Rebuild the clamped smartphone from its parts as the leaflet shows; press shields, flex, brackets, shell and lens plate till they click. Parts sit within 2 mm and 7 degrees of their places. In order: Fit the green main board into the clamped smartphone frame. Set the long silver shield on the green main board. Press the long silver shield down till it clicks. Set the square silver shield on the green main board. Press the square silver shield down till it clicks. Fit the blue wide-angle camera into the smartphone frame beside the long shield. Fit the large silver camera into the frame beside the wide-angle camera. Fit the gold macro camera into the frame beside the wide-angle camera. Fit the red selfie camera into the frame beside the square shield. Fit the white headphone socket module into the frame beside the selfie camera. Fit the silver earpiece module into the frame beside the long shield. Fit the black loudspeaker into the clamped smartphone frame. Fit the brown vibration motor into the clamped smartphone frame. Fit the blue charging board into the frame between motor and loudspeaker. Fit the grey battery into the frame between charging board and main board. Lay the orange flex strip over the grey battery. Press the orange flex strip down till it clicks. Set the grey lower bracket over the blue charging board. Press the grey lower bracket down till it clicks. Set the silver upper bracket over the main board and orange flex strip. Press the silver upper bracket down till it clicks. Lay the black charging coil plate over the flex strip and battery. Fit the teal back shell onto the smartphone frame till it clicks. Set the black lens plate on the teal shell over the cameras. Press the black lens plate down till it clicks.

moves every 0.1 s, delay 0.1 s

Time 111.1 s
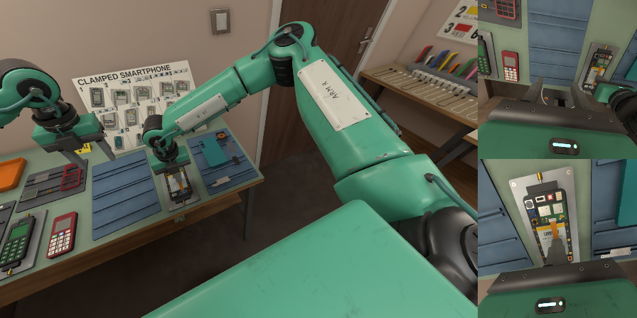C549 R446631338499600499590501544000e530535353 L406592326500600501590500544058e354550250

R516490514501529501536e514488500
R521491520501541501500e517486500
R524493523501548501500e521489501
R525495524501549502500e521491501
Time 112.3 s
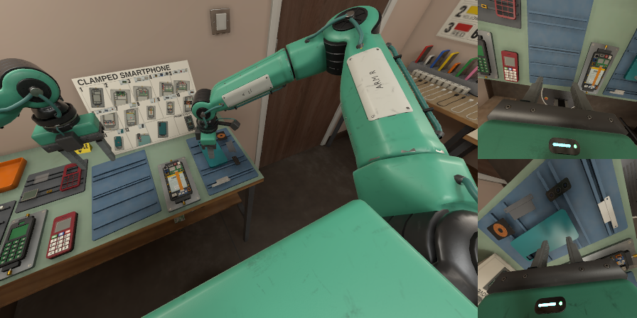C549 R474627367496600506498506400036e559530355 L406592326500600501590500544058e354550249

R524503524500550504500
R524504524501550505500
R524505523501548505500e521513500
R522507521500543505500e519518501
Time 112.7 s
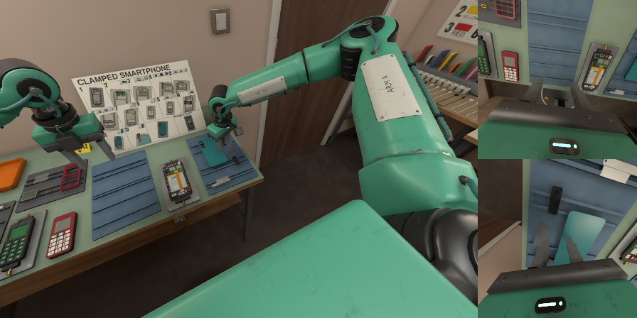C549 R485629380495599509424502436036e572535355 L406592326500600501590500544058e354550250

R518510518500536504500
R510510510500521502500
R503509502
R500505499
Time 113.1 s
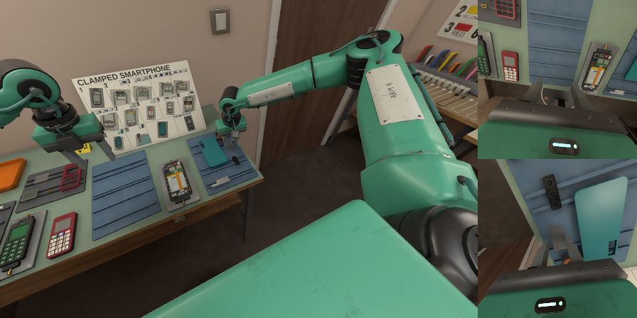C549 R490633385494599510406498466036e575539355 L405592326500600501590500544058e354550249

hold
R500499499500500500500
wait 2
R499502498
R498505497500501501500
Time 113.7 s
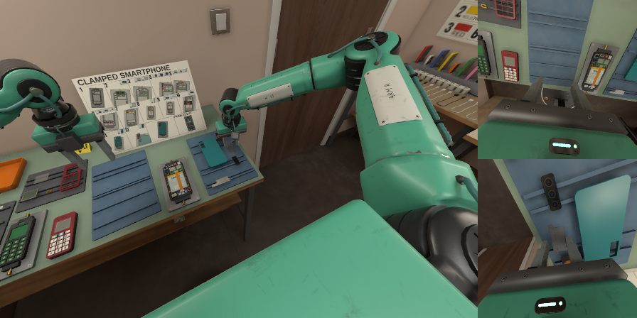C549 R490634385495599510406498465036e575539356 L405592326500600501590500544058e354550250

R499505498
R500504499
hold
hold
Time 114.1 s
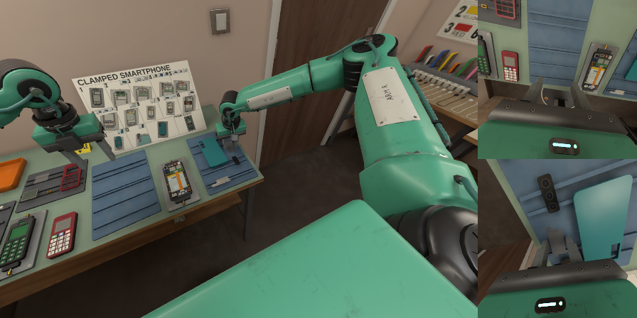C549 R489636385494599510406498466036e575541356 L405592326500600501590500544058e354550250

R500499499500500500488
hold
hold
hold
